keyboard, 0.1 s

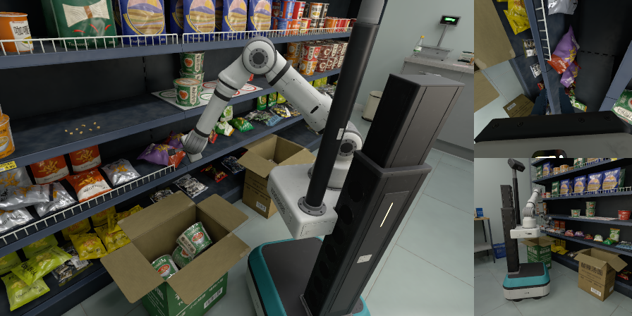R -173 609 1016, -27 65 72, -47 -74 49, 22. Base. Camera 1330, 4 52 85, 100 -8 0

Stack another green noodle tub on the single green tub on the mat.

> d2 f20 s19 k2 l2
